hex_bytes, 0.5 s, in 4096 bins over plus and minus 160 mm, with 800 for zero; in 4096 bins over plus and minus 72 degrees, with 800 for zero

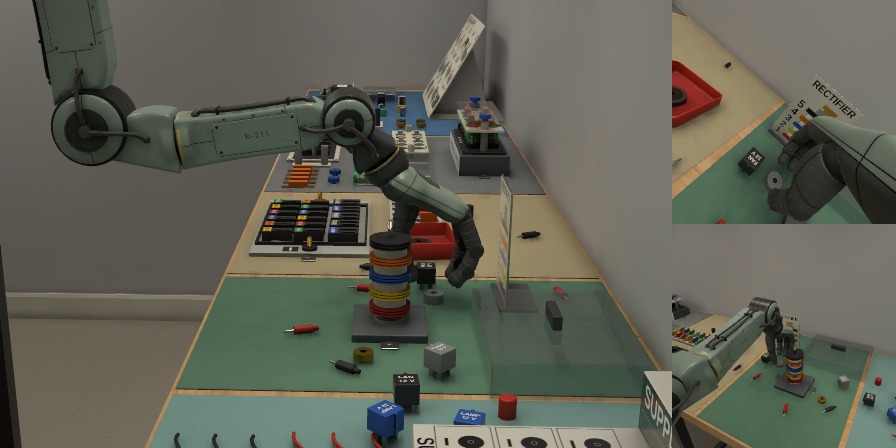R 138 468 1326, 0 100 0, 100 0 8, 40, tips 19 27 148, 27 86 150, 5 86 150, -16 86 146. Camera 515, 0 29 96, 100 0 0

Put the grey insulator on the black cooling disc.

8017FF957800800800B3280982A8008007E78027FF7EC8058007DA800
